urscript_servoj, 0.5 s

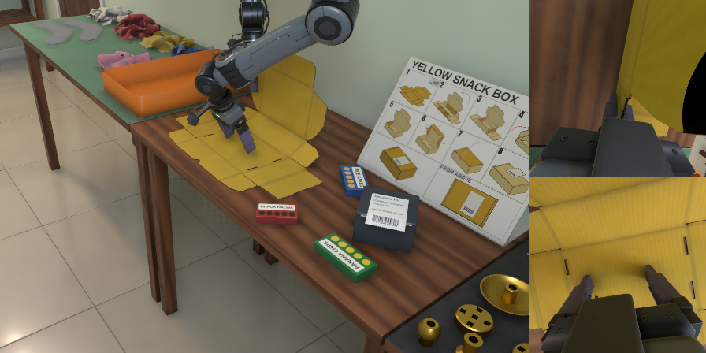R joints 30 7 -125 82 -4 -73 128, 156 15 19, 40 0 -91, 0 -100 0, 94. L joints 33 42 -80 95 -52 -23 36, 294 136 100, -11 -30 -95, -99 -2 12, 7. Torso joints 633. Base. Camera -537 -1030 666, 51 68 -52, 81 -58 4
servoj([0.5207, 0.1155, -2.1814, 1.4293, -0.0666, -1.2718, 2.2383]) # right
rq_move(0) # right
servoj([0.5793, 0.7306, -1.3993, 1.6564, -0.9046, -0.4042, 0.6233]) # left
rq_move(237) # left
set_torso([0.633])
set_base([0.000, 0.000, 0.0000])

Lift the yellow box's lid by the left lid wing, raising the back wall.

servoj([0.5170, 0.1094, -2.1943, 1.4036, -0.0565, -1.2565, 2.2444]) # right
servoj([0.3955, 0.9227, -1.5228, 2.0115, -0.4642, -0.7066, 0.4107]) # left
rq_move(245) # left
set_torso([0.632])
